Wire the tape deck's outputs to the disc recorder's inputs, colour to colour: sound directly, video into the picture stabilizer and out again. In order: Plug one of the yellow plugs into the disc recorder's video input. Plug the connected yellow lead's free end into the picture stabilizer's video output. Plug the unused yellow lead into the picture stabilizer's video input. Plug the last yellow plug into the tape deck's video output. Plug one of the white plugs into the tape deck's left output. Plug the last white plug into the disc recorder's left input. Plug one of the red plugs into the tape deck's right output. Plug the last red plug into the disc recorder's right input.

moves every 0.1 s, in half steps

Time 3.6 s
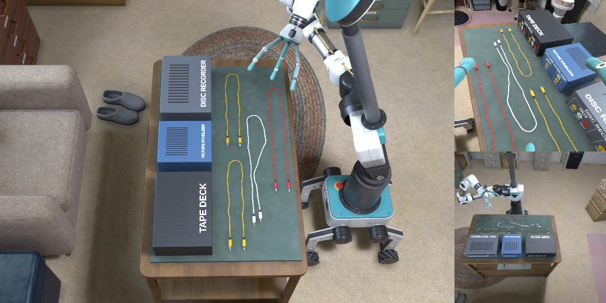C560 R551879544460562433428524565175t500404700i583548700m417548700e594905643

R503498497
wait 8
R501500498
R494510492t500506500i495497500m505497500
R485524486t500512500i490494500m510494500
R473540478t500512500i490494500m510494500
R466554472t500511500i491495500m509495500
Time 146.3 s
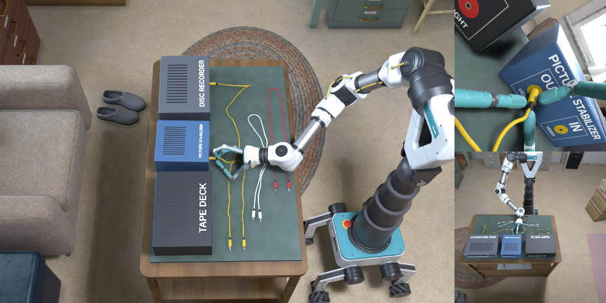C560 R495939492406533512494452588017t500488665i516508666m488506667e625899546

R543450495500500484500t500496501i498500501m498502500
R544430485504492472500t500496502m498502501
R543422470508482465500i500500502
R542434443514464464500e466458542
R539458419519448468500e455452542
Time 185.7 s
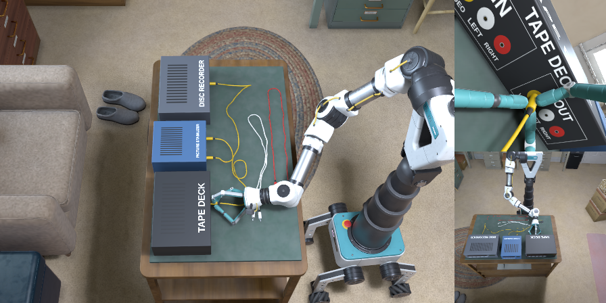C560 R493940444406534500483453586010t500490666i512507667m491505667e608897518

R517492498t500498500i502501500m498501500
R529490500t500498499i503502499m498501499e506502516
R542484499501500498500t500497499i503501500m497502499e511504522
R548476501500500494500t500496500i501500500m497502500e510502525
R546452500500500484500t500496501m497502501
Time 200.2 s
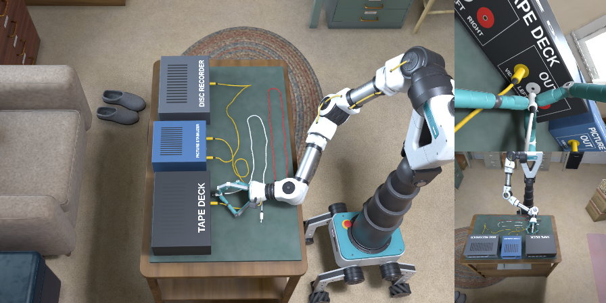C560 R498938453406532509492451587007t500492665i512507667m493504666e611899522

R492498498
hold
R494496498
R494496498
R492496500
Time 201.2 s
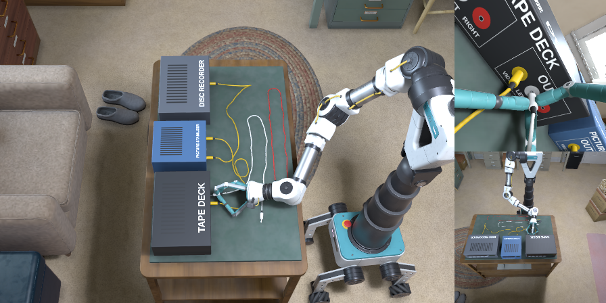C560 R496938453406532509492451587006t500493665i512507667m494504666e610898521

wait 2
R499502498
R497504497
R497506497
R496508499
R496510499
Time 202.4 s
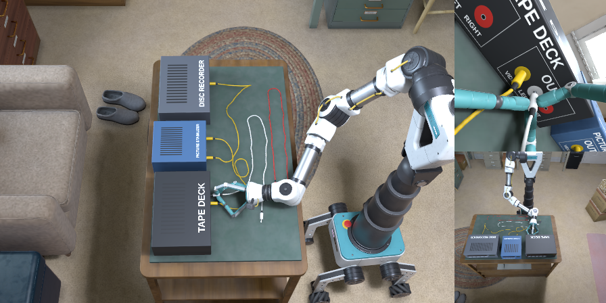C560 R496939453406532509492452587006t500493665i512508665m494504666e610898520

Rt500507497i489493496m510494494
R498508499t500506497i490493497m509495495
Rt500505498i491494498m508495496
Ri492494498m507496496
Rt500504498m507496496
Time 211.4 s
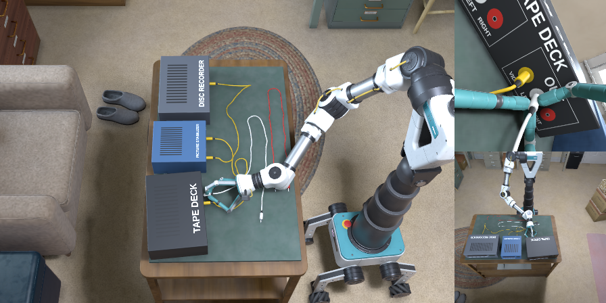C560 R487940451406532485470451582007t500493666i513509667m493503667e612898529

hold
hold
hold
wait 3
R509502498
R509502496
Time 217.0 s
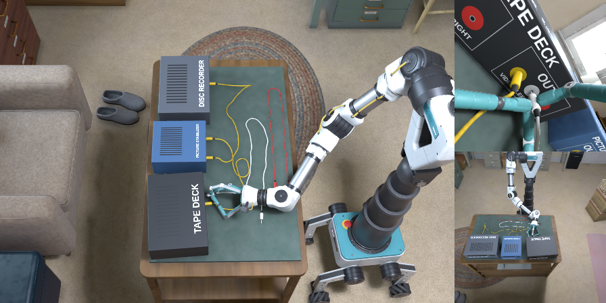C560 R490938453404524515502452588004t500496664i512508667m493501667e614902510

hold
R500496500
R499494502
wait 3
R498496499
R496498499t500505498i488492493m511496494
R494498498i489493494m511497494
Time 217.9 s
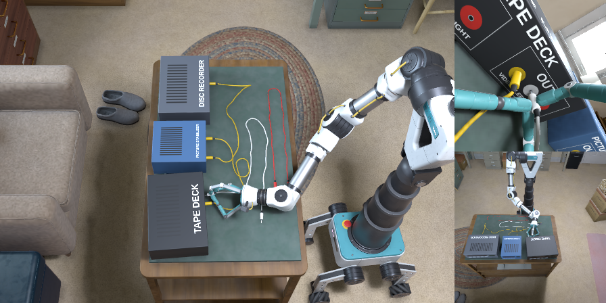C560 R490938453404524515502452588005t500496664i512508667m493501667e614902510

R494498498t500504498
Rt500504499m510497495
Ri490494495
hold
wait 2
Rt500503499i491494495m509498495
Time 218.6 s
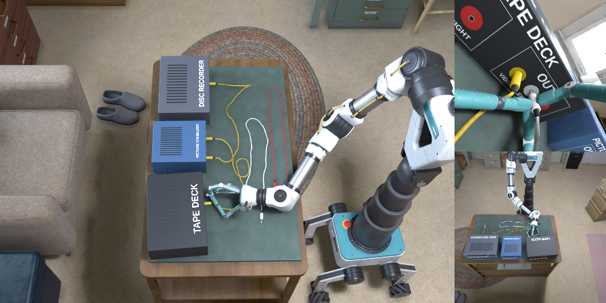C560 R489938453404524515502452588005t500496664i513508668m493501667e614902510

R501500498m508498496
Rt500502500i492495496
R501502496m507499496
R499504496
R500504494i493495496m507499496
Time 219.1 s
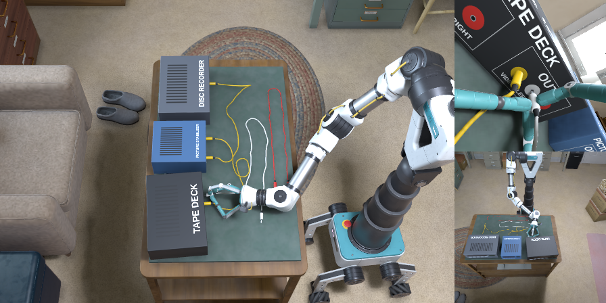C560 R489939453404524515502452588005t500496665i513508668m493501667e614902510

R502506494
hold
R501506496
hold
hold
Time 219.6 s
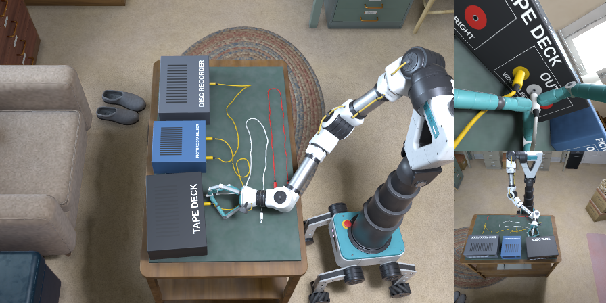C560 R489939452404524515502453588005t500496665i513509668m493502667e614902509

hold
R502500499i491494496m508498496
R502498499t500503498m508497495
R502496499t500503499i491494495
R501496498
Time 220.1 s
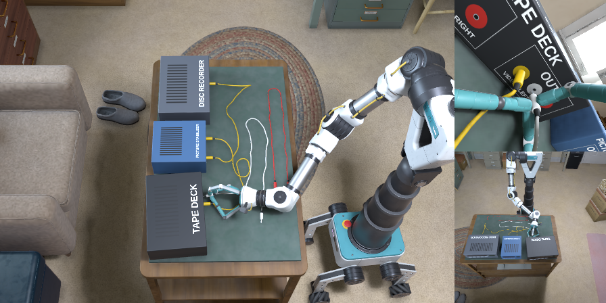C560 R489939452404524515502453588005t500496665i513508668m493502667e614902509

R498496499t500502500i492495496m508498496
R494496498t500501500i493495497m506499497
hold
Rt500502499i492495496m507498496
Ri491494496m508498496
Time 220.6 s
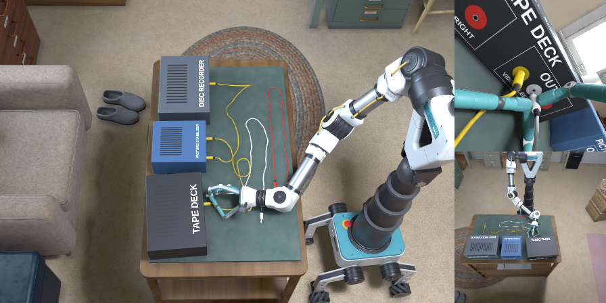C560 R489939452404524515502452588005t500496665i513508668m493502667e614902509

Rt500503499i491494495m509497495
hold
hold
hold
hold
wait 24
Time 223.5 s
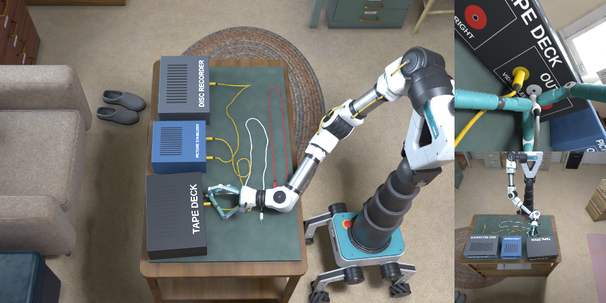C560 R489939452404524515502452588005t500496665i512508668m493501667e614902509

hold
hold
hold
hold
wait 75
R511494499
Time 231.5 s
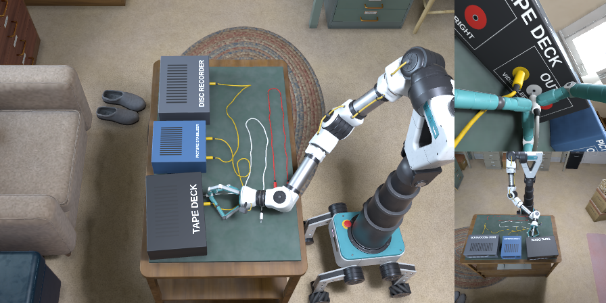C560 R489939452404524515502452588005t500496665i512508668m493501667e614902509

R525490501
R537484500
R542480499501500496500t500501500i493495497m507500497
R541468501501500490500e518508524
R537456500501500482500e515506523
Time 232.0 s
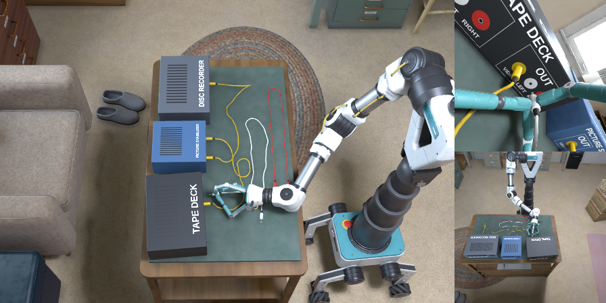C560 R496936452405527515500452588005t500495665i512508668m493501668e617904512

R536438495504496472500e508502523
R539434488506488462500
R540450476509472465500
R537474464510458472500t500503499i492495495m508498496
R532494457510448478500t500502499i493495496m507499496e489486563
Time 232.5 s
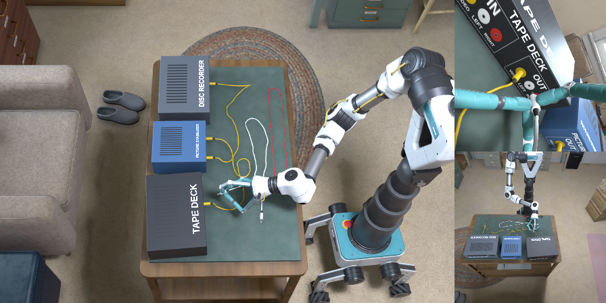C560 R503928448412547502476451584005t500496665i512508668m493501668e619904518

R529502454511444482500e481478569
R527504454511444482500e471472569
R527508454511444482500e466466563
R525506453509442482500t500503499i492495495m508499496
R525506453509442482500i491494495m509498495
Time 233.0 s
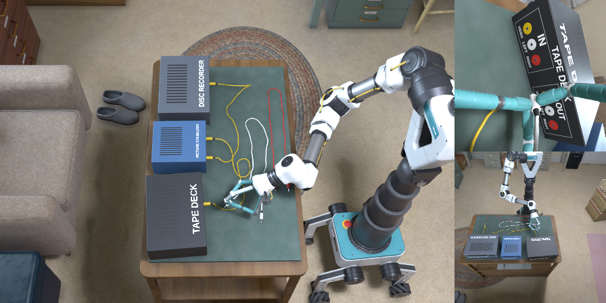C560 R509931436423558473440450563005t500496665i513508668m493501668e614898531

R524506451509442482500
R524508451509442482500
R524508451511442482500t500504498
R522508450511442482500e425424525
R522506448511442482500
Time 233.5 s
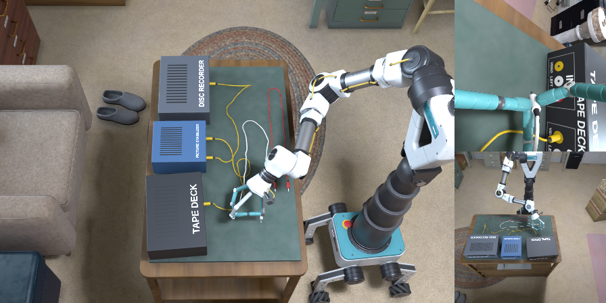C560 R515933425447569451415455529004t500496665i513507668m493501668e602887538

R520508449510442480500
R522508450510444480500
R520508449509446482500
R519510453509452484500
R517516461508458486500
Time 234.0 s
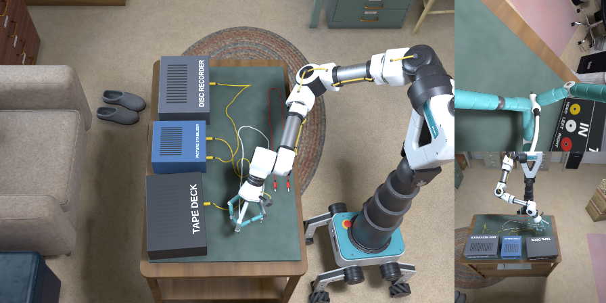C560 R520936415476577441406466493005t500496665i513507668m493501668e587872535

R512522472505470491500
R511528484504482495500t500501500i493496496m507499497
R506532491
R505534497m507499496
R502534499t500502499
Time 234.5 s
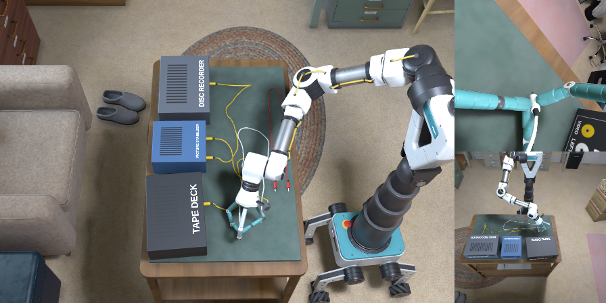C560 R522943412485579440407469483005t500495666i512508668m493501668e584870530

R502530499
R502520499
hold
hold
hold
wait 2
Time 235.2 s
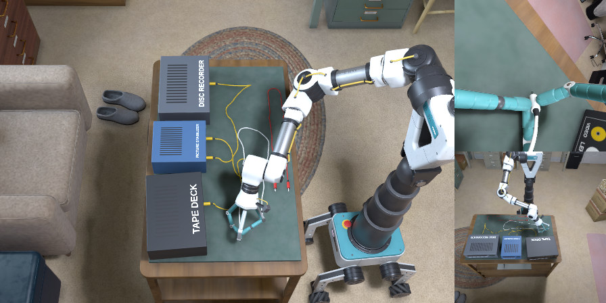C560 R522946412485579440407469483005t500495666i513508668m493501668e585872529

R502498499502500499500i495496497m505499497
R502500501505500497500t500501500i498499499m502500499
R502500501509500498500t500499500i501500500m499500500
R503502503513500497500t500498500i501501500m499501500
R503504503515500498500t500498500i502501500m498501500
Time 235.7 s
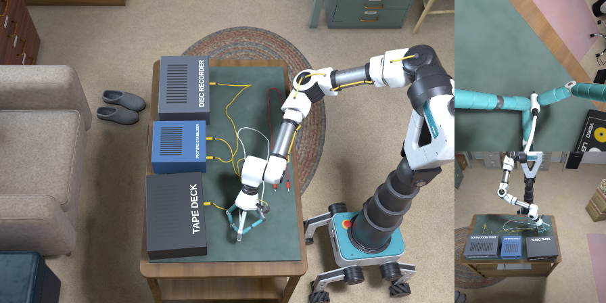C560 R522947413486582444406471481008t500494666i514509668m491502668e584871528

R503504503518500496500t500497500i502501500e483480479
R503506505518500496500t500493500i505502499m494504499
R503504505518500496500t500487501i508504499m490508499
R503502503516500496500t500487501i509505499m490508499
R503502503511500497500t500492501i504502500
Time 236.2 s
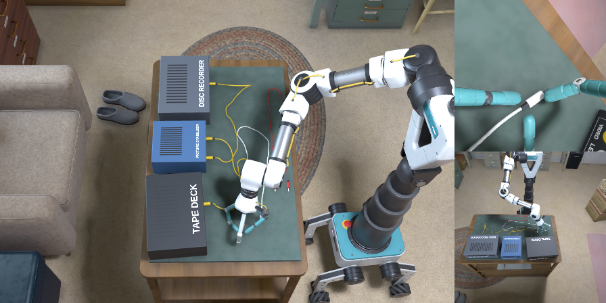C560 R523949414489588454405476478034t500479667i523514667m480510667e581867523

R502502501509500498500t500497501i500499500m498502500
R502498501504500499500i497498500m500501500
R502486499t500499500
R502472499t500503500i498499500m503499500
R503462503t500505500i496498500m504498500
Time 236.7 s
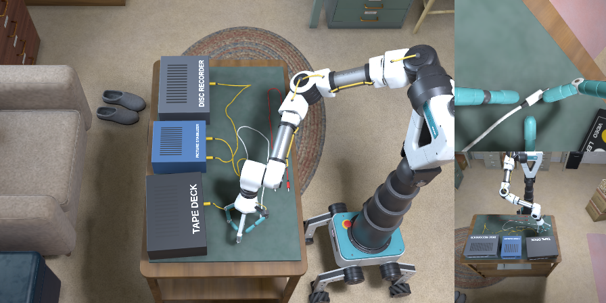C560 R523947415489589456405477478031t500479667i520512667m481511667e580866522

R506458510502500499500t500505500i496498500m504498500
R507456527507500498500i496498500m503499500
R509456542511500497500t500502499i498499499m502499499
R510460546513500497500t500504498i496497498m505497498
R509468542513500497500t500500501i499499500m500500501
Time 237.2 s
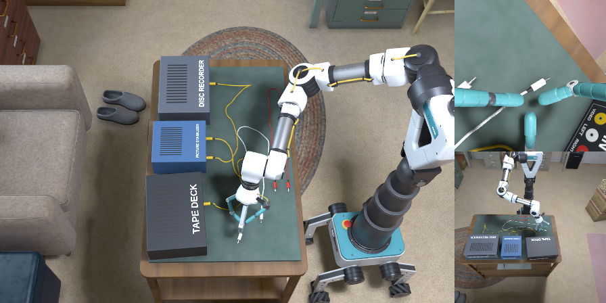C560 R524940421490591460405480477020t500484666i515509666m486508666e579862527

R507480529t500499501
R505488514t500498501m498501501
hold
hold
hold
R500508484500504500500e496500484
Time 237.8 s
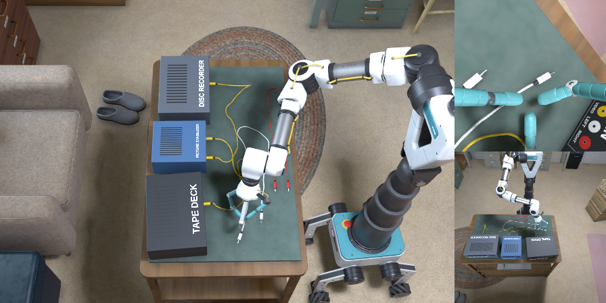C560 R524937425491593464405481476021t500483667i515508667m485509667e578860529

R497520466500508500500
R492536444500514500500
R491546433500516500500
R492550444500514500500
R495548464499510502500
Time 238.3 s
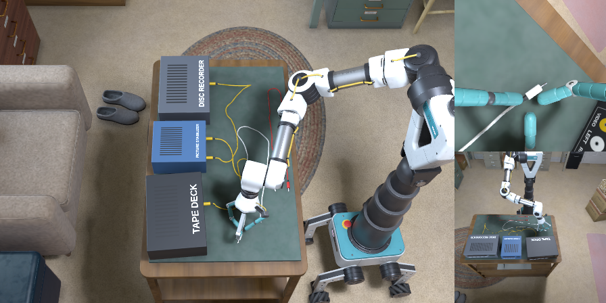C560 R523945415489593465403482484022t500483667i515508667m485509667e578863519

R499542481
R502538492
R501526496t500503499i497499499m503498499
R502516494t500502500i498499501m502499500
R501514496t500504501i497499502m504498501
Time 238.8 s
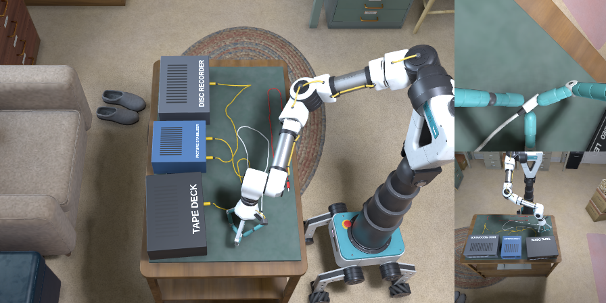C560 R522950413487592464403481486019t500484667i514508665m487508667e579867515

R501514496t500503501
Ri497499503
Rm499500501
R502514499
Rt500502499i499501502m502499499
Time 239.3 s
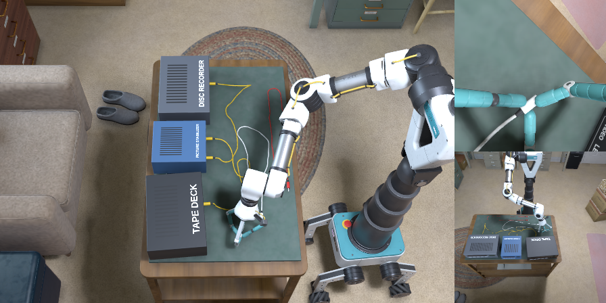C560 R522950412486592464403480486013t500488667i512506664m488506667e579867514

Rt500505497i497499500m506497497
Rt500507496i494497499m509496496
hold
hold
Ri498499503
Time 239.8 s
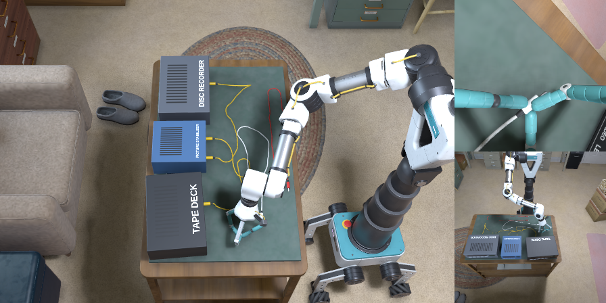C560 R521951412486592464403480486007t500490666i507504660m490507666e579867514

Ri501500504m507495497
R504502499i502501506m506495498
R504484499t500504498i503502506m505495498
R504464499e489478511
R502442501t500503498i504502505
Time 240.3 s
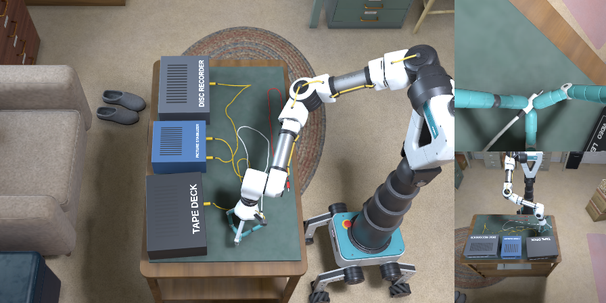C560 R522948412487593465403481486009t500490666i509506665m490507667e579866515

R498430508500506500500t500501499i503502502m502496497
R493428517499514502500t500501500m502496498
R483436531498528501500t500501500
R470446548497542503500i500499500m503497498
R462452562496554505500
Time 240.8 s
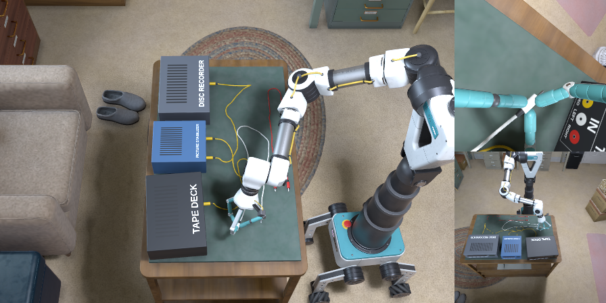C560 R518936418480592466402480503012t500489667i512507666m489506667e577861521

R455456575495564509500t500501500i501500500m503498498
R449452581494572509500
R446452585493576511500e513506545
R444452584493576511500
R444452584493576511500
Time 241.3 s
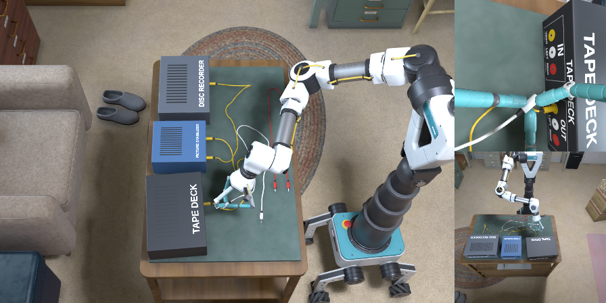C560 R507927434462589476414476546012t500489667i512507666m489506667e580863531

R445454580494574509500
R446456576494572509500
R440470560496560507500e497498489
R431492539498542506500e490494475
R433512519499524504500e489494466
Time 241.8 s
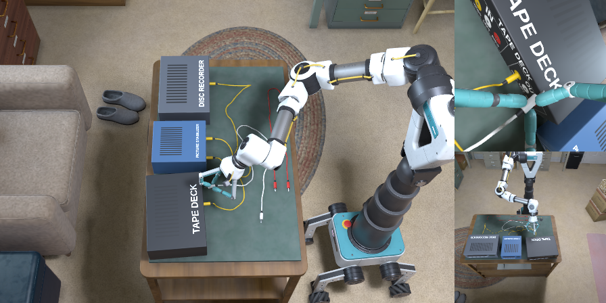C560 R494920450450586493445475580012t500489667i512507666m489506667e580863531

R445526504
R463530498
R482528497
R494522498
hold
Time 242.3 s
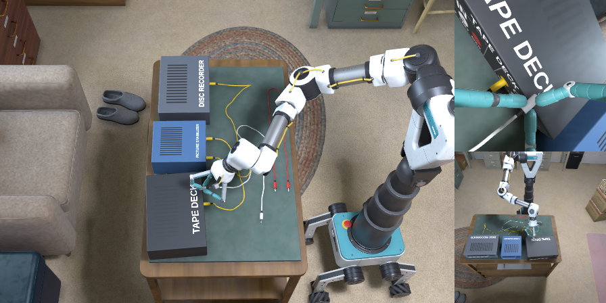C560 R486926451449586495449475582012t500489667i513507666m490506667e580864526

R502506499
hold
Rt500502499i498500500m503497498
R502504499i498499500m503496498
R502504499501500502500m502497498
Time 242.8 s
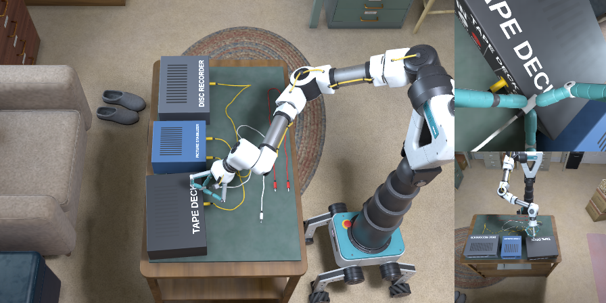C560 R485926451449586495449474582012t500489667i513507665m490506666e580864526

R502508499500500516500t500501500i499500500m501499500
R503510497498500531500t500499500i501500500m500501500
R505514497495500540500t500498500i502501500m499501500
R505514497495500542500t500497500m498500500e533542530
R505510495497498534500i501501501m498500500
